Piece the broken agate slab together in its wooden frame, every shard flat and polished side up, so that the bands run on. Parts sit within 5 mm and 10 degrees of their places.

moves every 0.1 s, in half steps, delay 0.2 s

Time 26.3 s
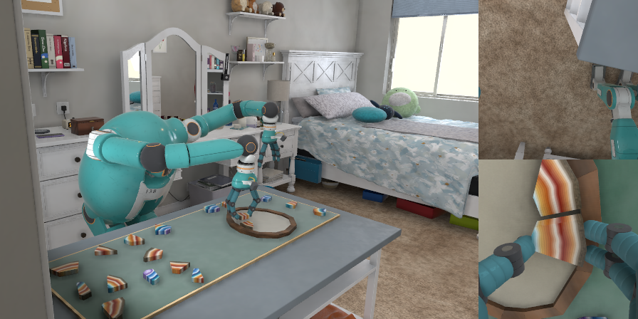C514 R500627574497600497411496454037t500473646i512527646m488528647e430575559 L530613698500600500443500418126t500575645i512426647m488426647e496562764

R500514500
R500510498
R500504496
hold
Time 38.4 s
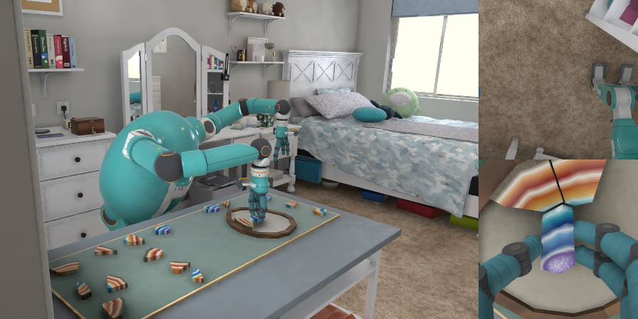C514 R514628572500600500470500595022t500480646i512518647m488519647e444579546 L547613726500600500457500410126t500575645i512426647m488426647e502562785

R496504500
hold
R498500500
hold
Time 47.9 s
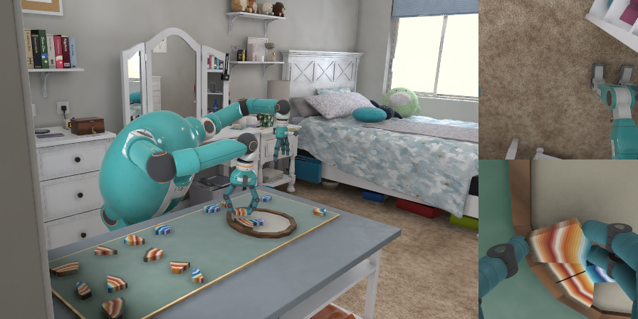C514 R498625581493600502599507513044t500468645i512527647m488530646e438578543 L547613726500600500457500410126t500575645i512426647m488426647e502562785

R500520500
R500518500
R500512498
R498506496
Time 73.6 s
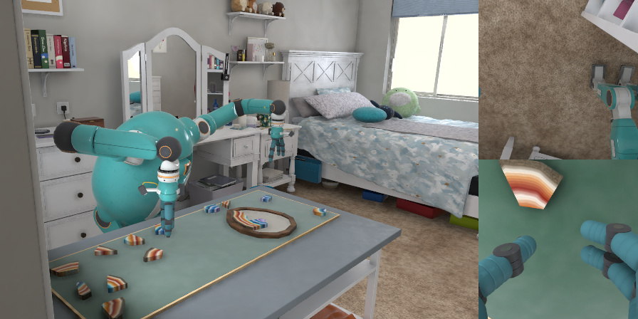C514 R443619520497600500486500599036t500473645i512526646m488526646e373556538 L541613721500600500458500409126t500575645i512426647m488426647e495562780

R423500397498564500500
R425500399498564500500
R425500399498566498500
R423500399498566498500
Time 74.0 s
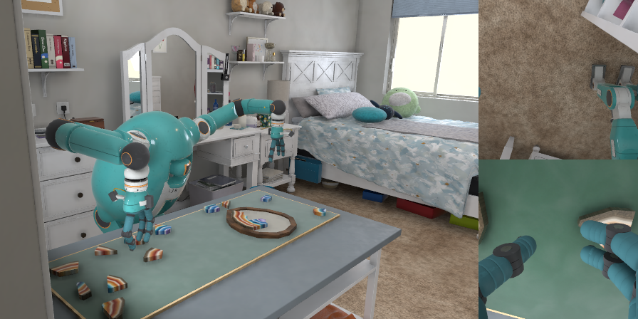C514 R427619499498600501534500594036t500473645i512526646m488526646e366555541 L541613721500600500458500409126t500575645i512426647m488426647e495562780

R425500401498564500500
R429500407498560500500
R445500428498546500500
R462500450498532500500
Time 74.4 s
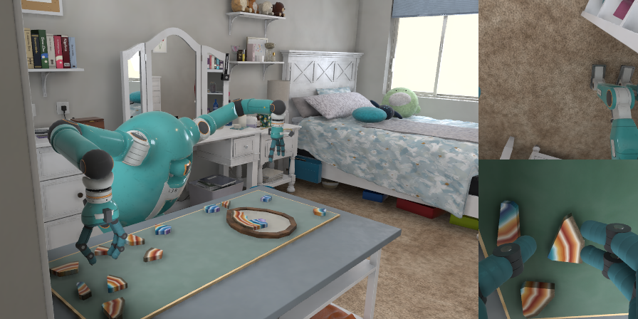C514 R410619477499600501574500568036t500473645i512526646m488526646e369555540 L541613721500600500458500409126t500575645i512426647m488426647e495562780

R482500476498516500500
R494500492
hold
hold
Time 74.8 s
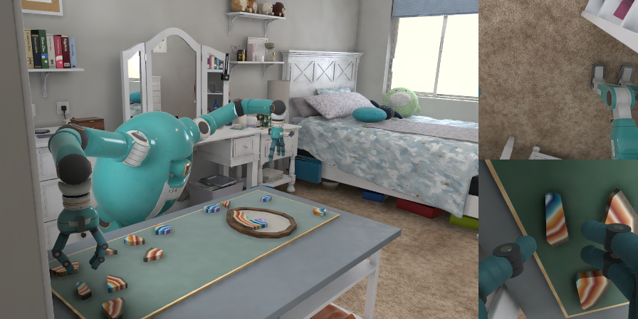C514 R403619468500600500586500551036t500473645i512526646m488526646e374558537 L541613721500600500458500409126t500575645i512426647m488426647e495562780

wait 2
R504514496500518500500t500497500i500503500m500503500
R506532490500536500500
R508548486500548498500
R508554486500552498500
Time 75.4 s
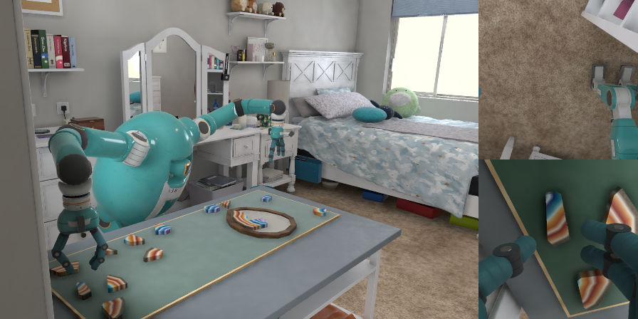C514 R404620468500600500588500547037t500473645i512526646m488527646e374558537 L541613722500600500458500409126t500575645i512426647m488426647e496562780

R504550492500534500500
R500540496500512500500
R500522500500502500500
R500508500
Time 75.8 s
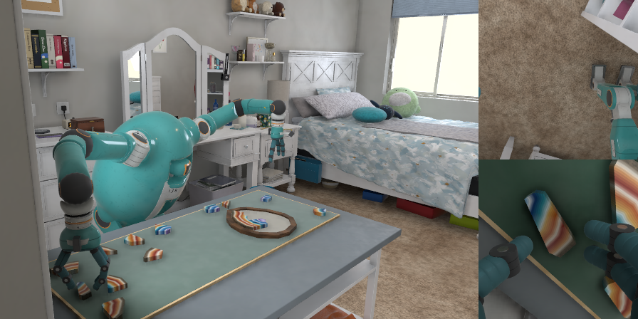C514 R405630466500600500599500517042t500470645i512529646m488529646e378561535 L541613721500600500458500409126t500575645i512426647m488426647e496562780

hold
hold
Rt500504500i500496500m500497500
Rt500505500m500496500
Rt500505500i500496500m500496500
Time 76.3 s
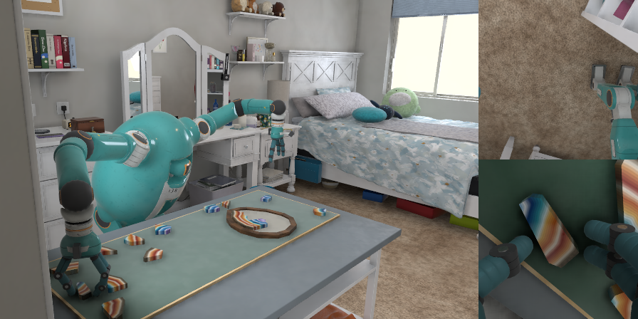C514 R405633465500600500599500516042t500470645i512529646m488529646e379562534 L541613721500600500458500409126t500575645i512426647m488426647e496562780

Rt500505500i500496500m500496500
Rt500505500i500496500m500496500
Rt500505500i500496500m500496500
Rt500502500i500496500m500496500
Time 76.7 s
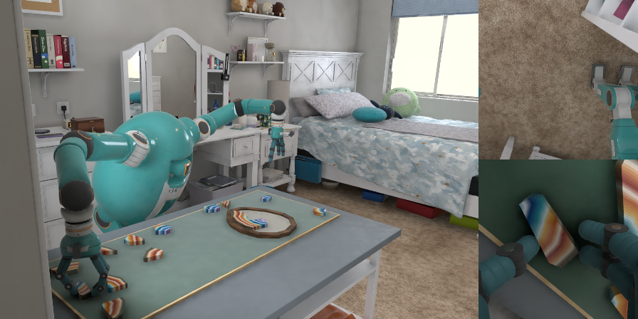C514 R405633465500600500599500516030t500477645i512524646m488524646e379562535 L541613721500600500458500409126t500575645i512426647m488426647e496562780

Rt500499500i500496500m500501500
Ri500496500
Ri500496500
Ri500496500
Ri500496500
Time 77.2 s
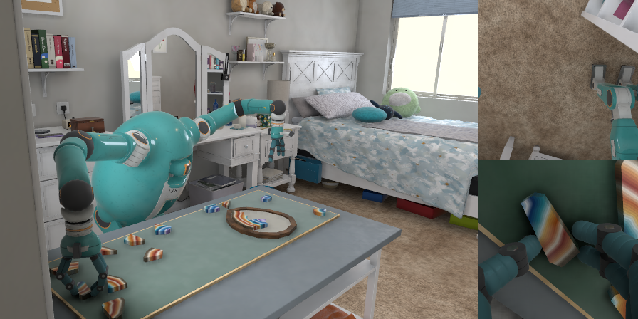C514 R405633465500600500599500516027t500477646i512519646m488524647e379562535 L541613721500600500458500409126t500575645i512426647m488426647e496562780

Ri500496500
Ri500496500
Rt500501500i500501500
Rt500506498i500498499m500497499
Rt500510497i500495498m500494499
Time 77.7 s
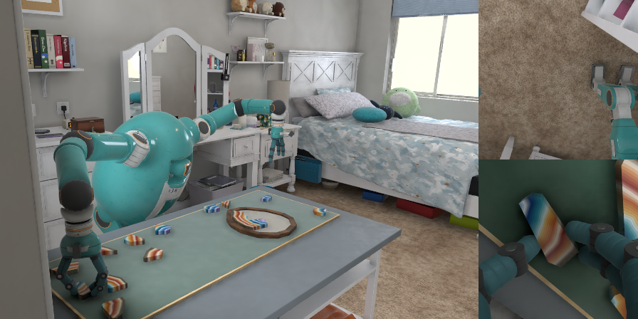C514 R405633465500600500599500516025t500477646i512514647m488524646e379562535 L541613721500600500458500409126t500575645i512426647m488426647e496562780

Rt500511496i500492497m500492498
Ri500491497
Rt500508498
Rt500506499i500493498m500495499
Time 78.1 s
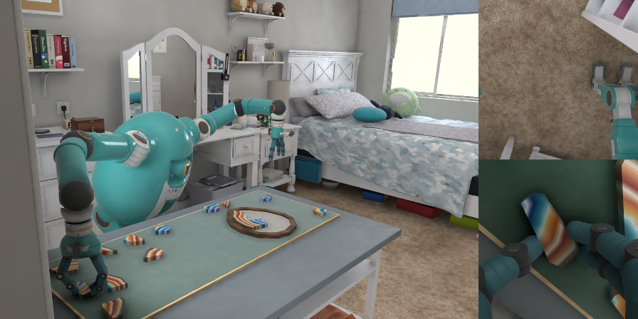C514 R405633465500600500599500516021t500480645i512514646m488522646e379562535 L541613721500600500458500409126t500575645i512426647m488426647e496562780

hold
Rt500507498m500496499
Ri500494498
hold
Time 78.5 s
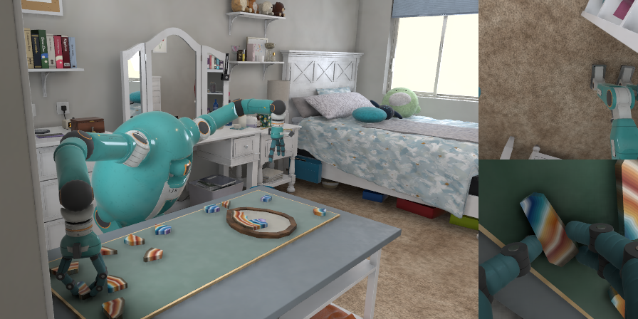C514 R405633465500600500599500516022t500479646i512514646m488522646e379562535 L541613721500600500458500409126t500575645i512426647m488426647e496562780

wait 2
R500478502
R500460502
R500454500
R500462500
R500476500t500509497i500493497m500495499
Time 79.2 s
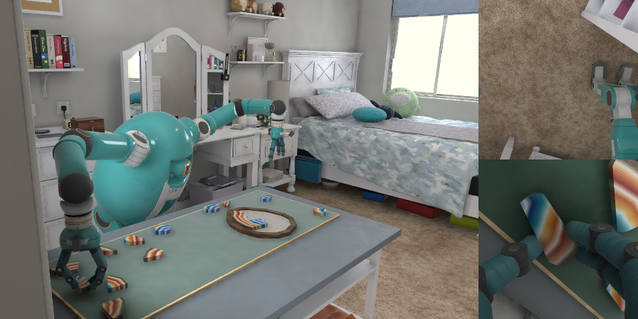C514 R405628466500600500599500516022t500479646i512514646m488522646e378561535 L541613722500600500458500409126t500575645i512426647m488426647e496562780

Rt500510497i500492497m500494499
Rt500510496m500493498
Ri500491497
R502498502
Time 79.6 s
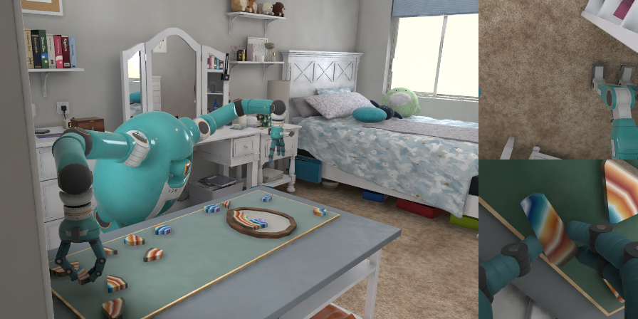C514 R405624466500600500599500516021t500480645i512514646m488522646e377560535 L541613721500600500458500409126t500575645i512426647m488426647e496562780

R512482508
R528468520
R558474546
R584488567
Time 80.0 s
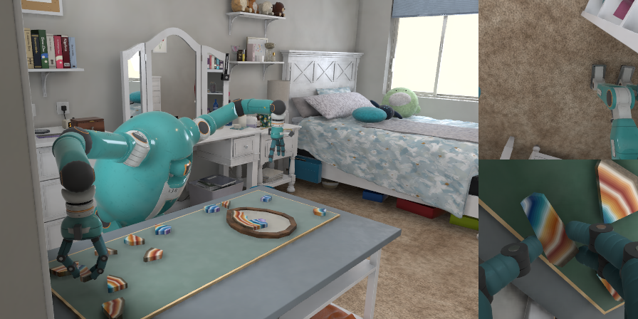C514 R407621467500600500599500516021t500480645i512514646m488522646e377560536 L541613721500600500458500409126t500575645i512426647m488426647e496562780

R597498579t500506498i500494498m500496499
R601500581
R601502581
R603500581
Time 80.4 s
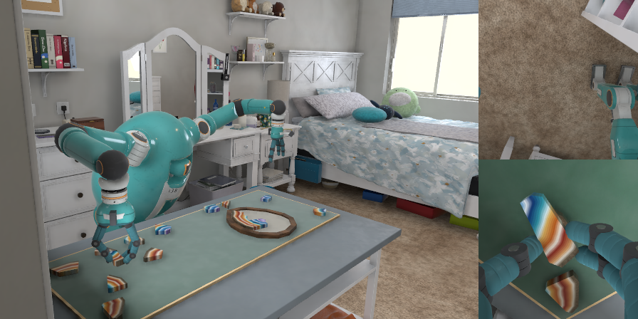C514 R424619481500600500599500516021t500479645i512514647m488522646e374557537 L541613722500600500458500409126t500575645i512426647m488426647e496562780

R601500581
R601500581
R601500581
R601500581e564520484
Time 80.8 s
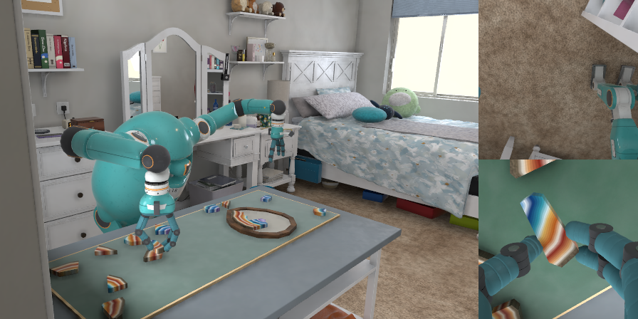C514 R446619498500600500599500516021t500479645i512514647m488522646e379559535 L541613721500600500458500409126t500575645i512426647m488426647e496562780

R601500581e570516489
R595500577
R570500557502500498500
R540500530
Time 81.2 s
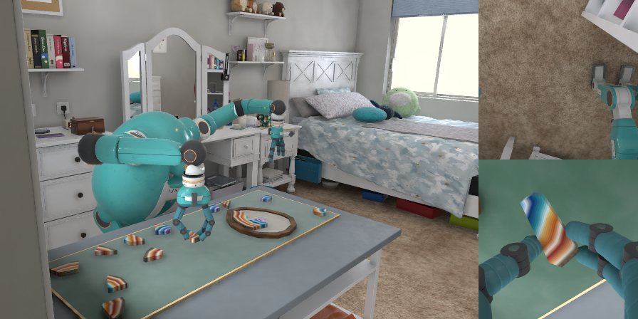C514 R468619516500600500599500516021t500479645i512514647m488522646e392563532 L541613721500600500458500409126t500575645i512426647m488426647e496562780

R522500516
R522500516
R522500518
R524500518
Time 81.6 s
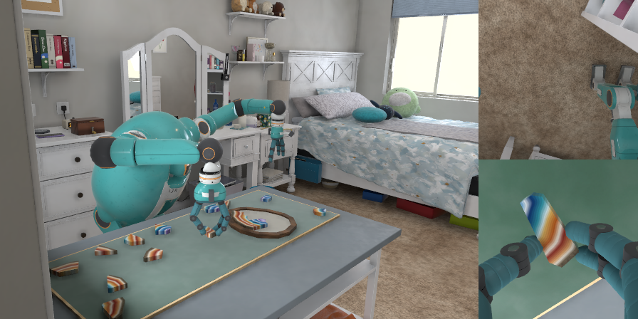C514 R477619523501600500599499516021t500479645i512514647m488522646e401565531 L541612721500600500458500409126t500575645i512426647m488426647e496562780

R522500518e524496502
R524500520e522470508
R526502522e524448514
R524500520e526444516
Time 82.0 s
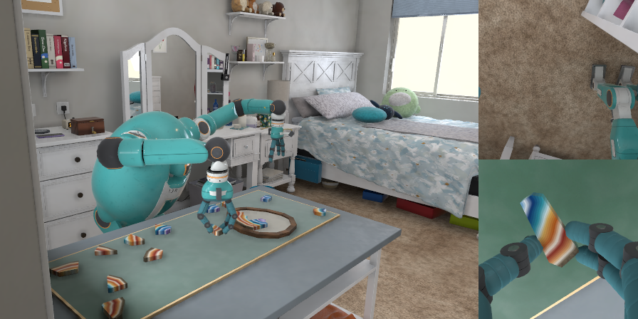C514 R482619527501600500599499516021t500479645i512514647m488522646e406565532 L541613721500600500458500409126t500575645i512426647m488426647e496562780

R522500518e526446518
R520500514e524458516
hold
hold
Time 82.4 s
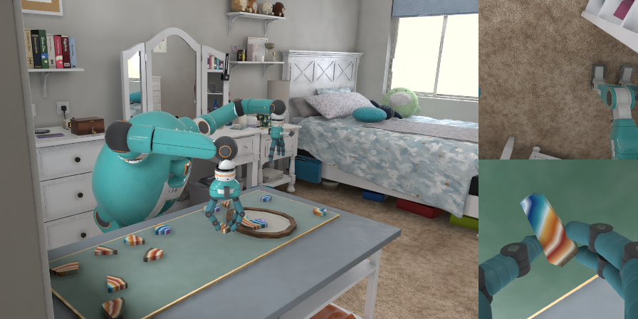C514 R487619531501600500599499516021t500479645i512514647m488522646e411554535 L541612722500600500458500409126t500575645i512426647m488426647e495562780

R498500500
hold
hold
hold
B498496500
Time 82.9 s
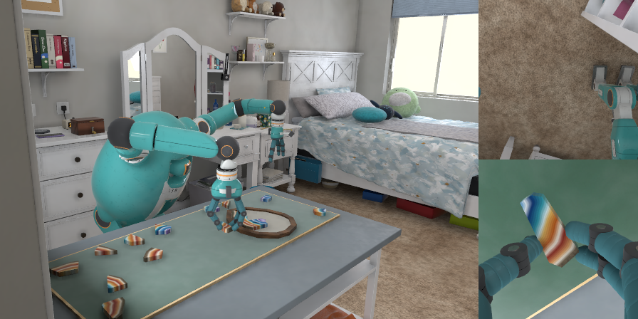C514 R488619531501600500599499516021t500479645i512514647m488522646e413552536 L541613721500600500458500409126t500575645i512426647m488426647e496562780

B495489500
B492480500
B490475500
B490474500
B492479500
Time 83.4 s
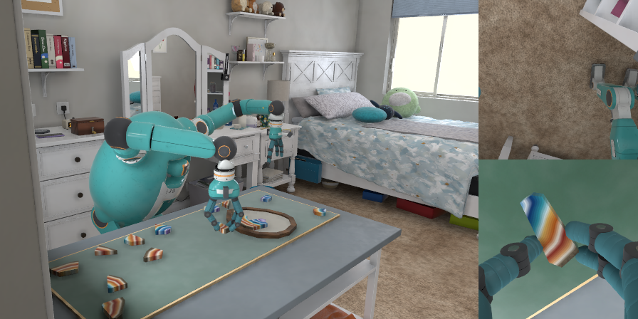C514 R485619529501600500599499516021t500479645i512514647m488522646e409552533 L538613719499600500458499409126t500575645i512426647m488426647e492562777

B495487500
hold
hold
hold
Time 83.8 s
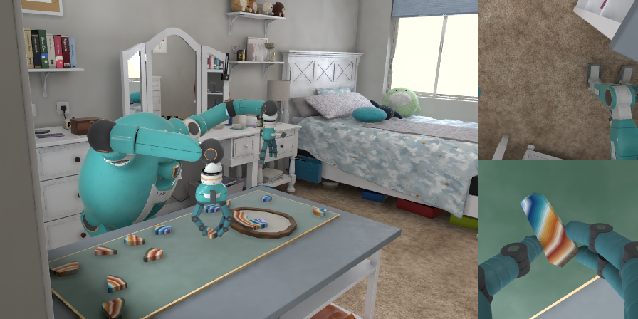C514 R477619521501600500599499516021t500479645i512514647m488522646e402552526 L530612711500600500458500409126t500575645i512426647m488426647e485562771

hold
hold
hold
hold
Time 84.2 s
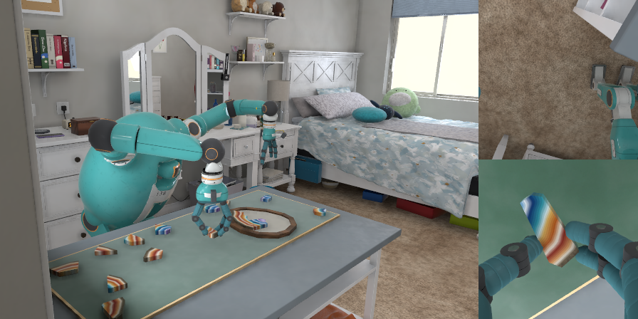C514 R478619522501600500599499516021t500479645i512514647m488522646e402552526 L531613712500600500458500409126t500575645i512426647m488426647e485562771

hold
B501504496
B503511488
B505519478
B506526471
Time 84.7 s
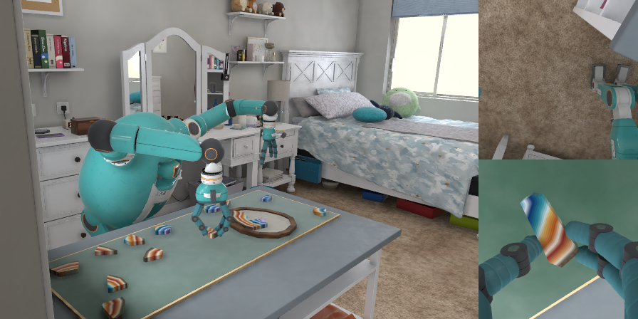C514 R477619522501600500599499516021t500479645i512514647m488522646e402552527 L531612711500600500458500409126t500575645i512426647m488426647e486562771

B507530467
B507531466
B507528468
B506524473
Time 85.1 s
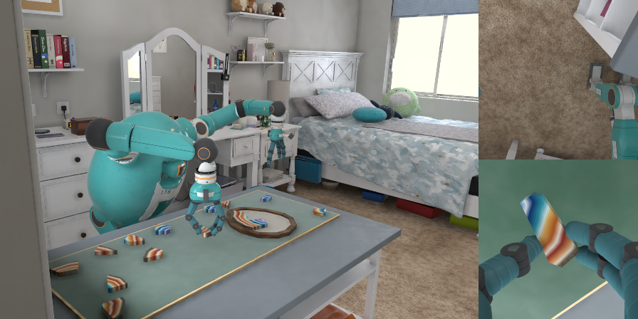C514 R472619523501600500600499508021t500479645i512514647m488522646e398552534 L541613709500600500451500413126t500575645i512426647m488426647e501562771

B505517481
Rt500506499i500493497 B502509490
hold
hold
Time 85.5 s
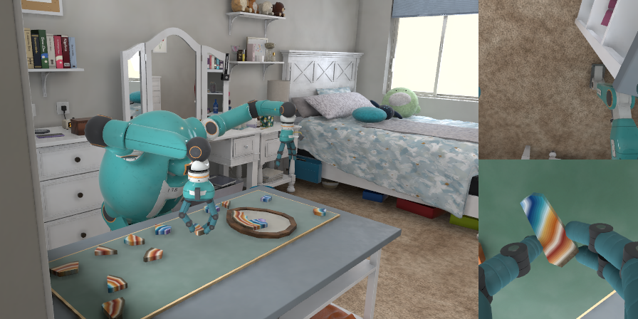C514 R468619526501600500600499500021t500479645i512514647m488522646e394552542 L551613705499600500444500417126t500575645i512426647m488426647e516562770

hold
hold
hold
hold
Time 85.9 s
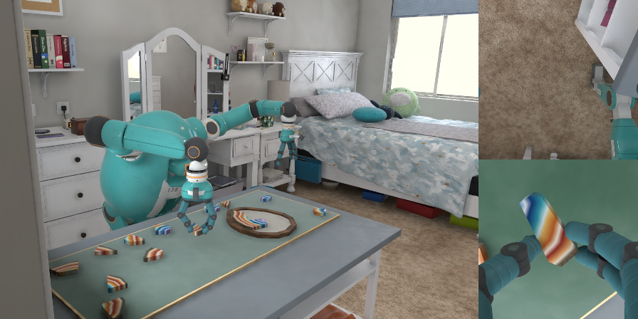C514 R467619526501600500600499499022t500479646i512513646m488521646e394552543 L551612704500600500443500418126t500575645i512426647m488426647e516562770

hold
B500501502
B502504513
B504509530
B505514545
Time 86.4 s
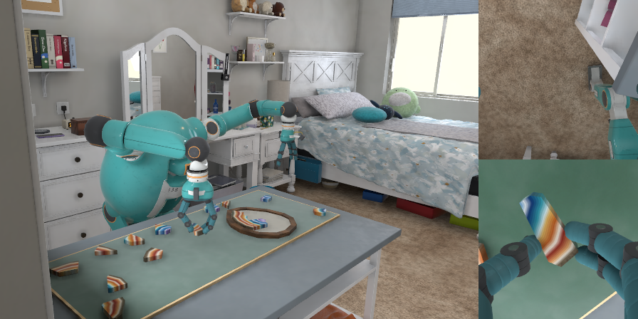C514 R467619526501600500600499500022t500479646i512513646m488521646e394552543 L551613705500600500444500417126t500575645i512426647m488426647e516562770

B505516549
B505514541
B503508524
hold
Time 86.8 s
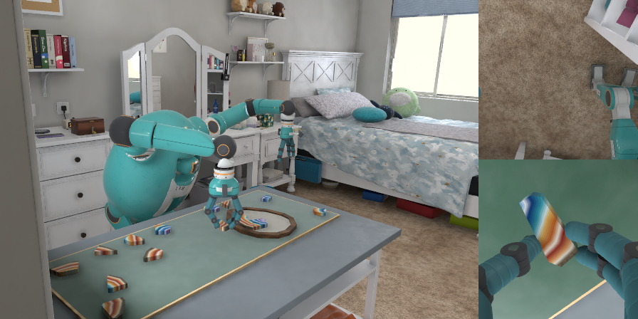C514 R489619537501600500599499511022t500479646i512513646m488521646e414552546 L552613724500600500453500412126t500575645i512426647m488426647e510562785

hold
hold
hold
hold
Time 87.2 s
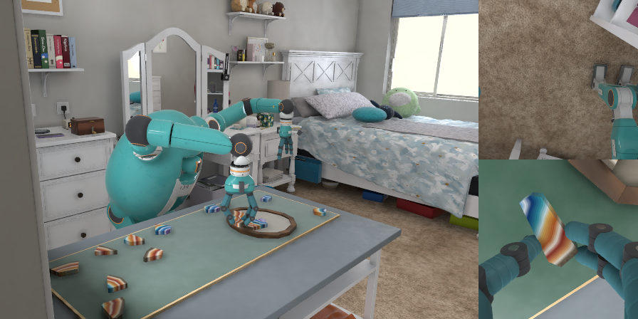C514 R497619542501600500599499515022t500479646i512513646m488521646e422552547 L552612732500600500457500410126t500575645i512426647m488426647e507562791

hold
hold
B499499501
B492494510
B481486525
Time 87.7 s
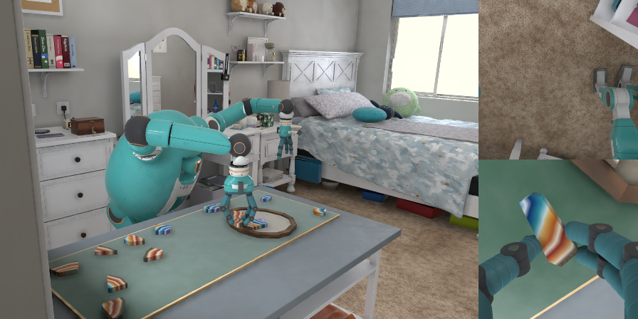C514 R496619542501600500599499515022t500479646i512513646m488521646e421552547 L552613731500600500457500410126t500575645i512426647m488426647e507562791

B470477539
Rt500507498i500495498 B464472547
B464472547
B470476541
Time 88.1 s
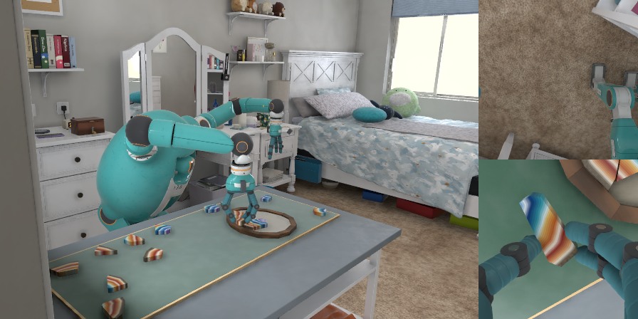C514 R497619547501600500597499523022t500479646i512513646m488521646e422552546 L537613741499600500465499406126t500575645i512426647m488426647e491562795

B480484527
B492494512
hold
hold
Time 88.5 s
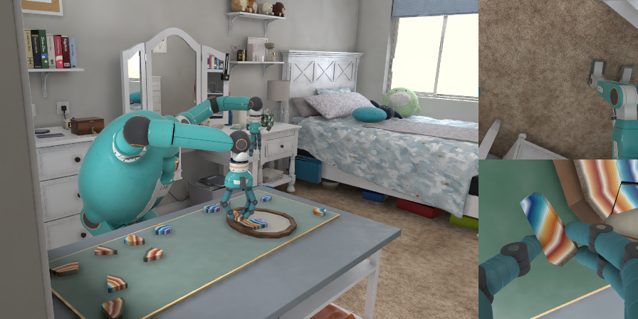C514 R496619553501600500594499533022t500479646i512513646m488521646e422552545 L515612749500600500475500403126t500575645i512426647m488426647e462562800

hold
hold
hold
hold
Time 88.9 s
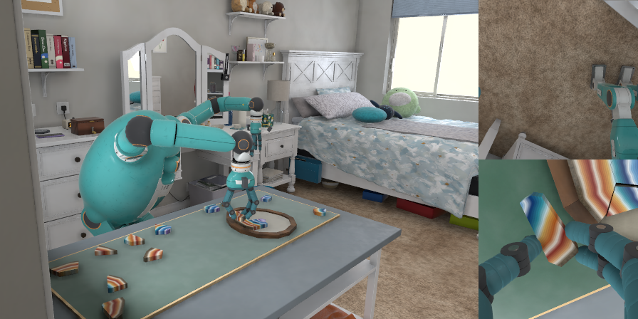C514 R498619553501600500594499533022t500479646i512513646m488521646e423552545 L517613750500600500475500403126t500575645i512426647m488426647e462562800

R502500500500496500500
R502500500500482500500
R504500502500462500500
R510500504500436500500
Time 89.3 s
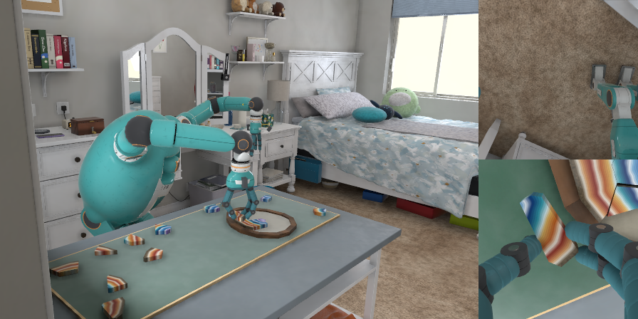C514 R498619553501600500593499536022t500479646i512513646m488521646e423552545 L516613750500600500475500403126t500575645i512426647m488426647e462562800

R514500504498416500500
R514500504498406498500
R514498504498404498500t500509497i500493498m500495498e510500504
R512500504498404500500t500510496m500494498e514500506
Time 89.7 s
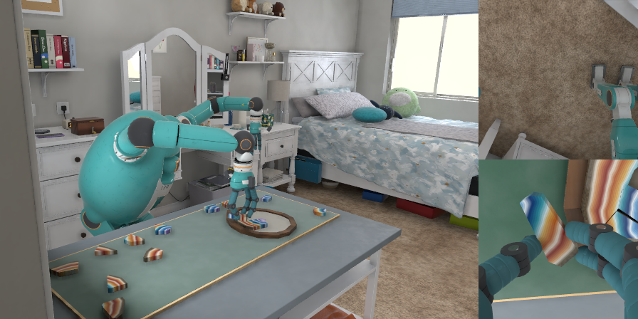C514 R500619554501600500564499576022t500479646i512513646m488521646e425553545 L516613750500600500475500403126t500575645i512426647m488426647e461562800

R514500504498402500500i500492497e516502506
R514500504498402500500m500493498
R514498504498402498500
R514500504498402500500
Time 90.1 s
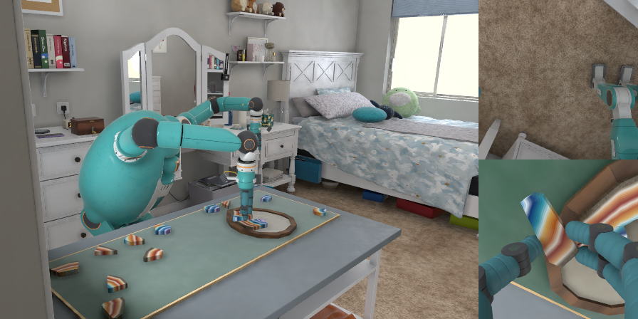C514 R503619555501600500498500600021t500480645i512514646m488521646e427554546 L516613750500600500475500403126t500575645i512426647m488426647e461562800

R514500504498402500500
R516500504500400500500
R514500504500402500500e514502506
R514500504498402500500e512496508
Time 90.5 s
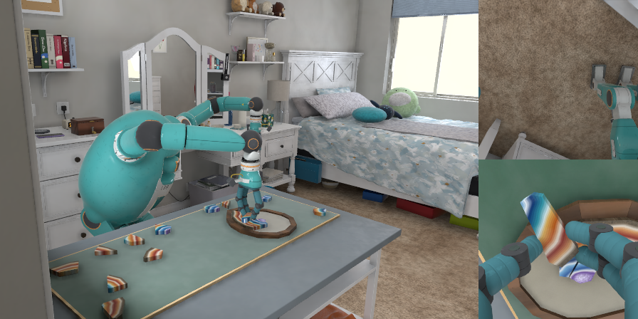C514 R506619556501600500433501574021t500479645i512513646m488521646e430555547 L516613750500600500475500403126t500575645i512426647m488426647e461562800

R514500504498400498500
R514500504498402498500
R514500504498402500500
R514502504498402500500
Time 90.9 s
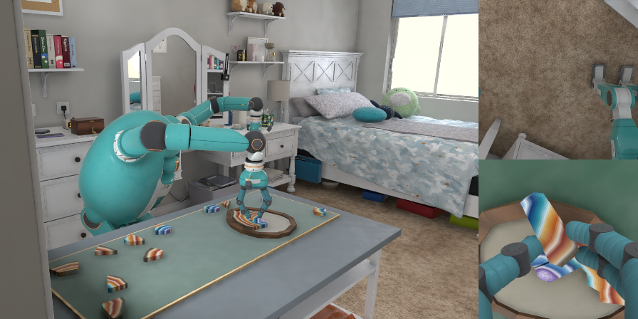C514 R509619557502600500401502510021t500479645i512513646m488521646e433556548 L516613750500600500475500403126t500575645i512426647m488426647e461562800

R514502504498402500500
R514502504498402500500
R514504506498402500500e510506506
R514508504498402498500e512502506
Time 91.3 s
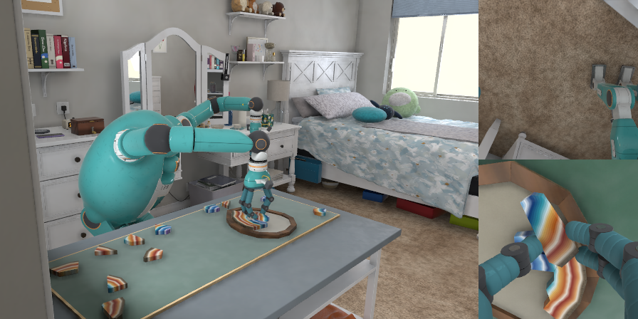C514 R512619558501600500418501443021t500479645i512513646m488521646e436558549 L516613750500600500475500403126t500575645i512426647m488426647e461562800

R514510504498402498500
R514514504498402500500
R512516504498410500500
R510518504498430500500
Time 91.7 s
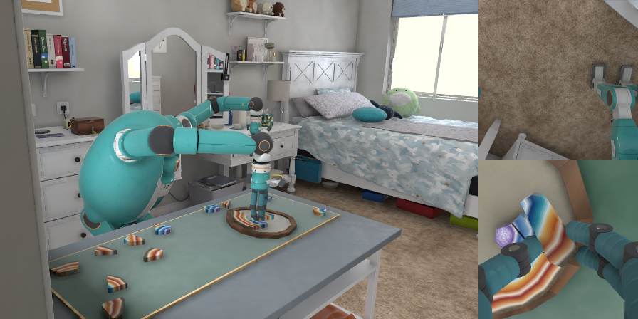C514 R515621559502600500477500403021t500479645i512513646m488521646e439560550 L516612750500600500475500403126t500575645i512426647m488426647e461562800

R506520502498452500500
R504512500500476500500t500508497i500493497m500495498
R502504500500492500500t500506499i500494498m500496499
R500500500t500506498
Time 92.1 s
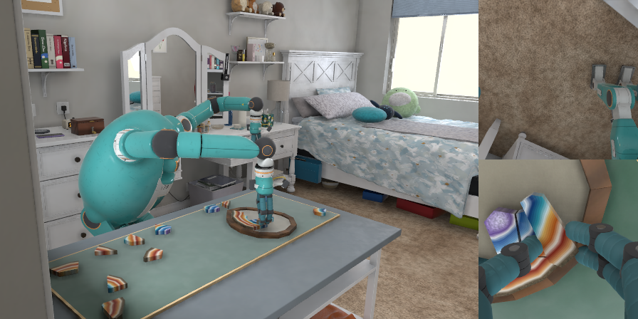C514 R517625559502600500523499403021t500479645i512513646m488521646e441563551 L516613750500600500475500403126t500575645i512426647m488426647e461562800

hold
hold
R498504498502500498500
R496508496504500496500
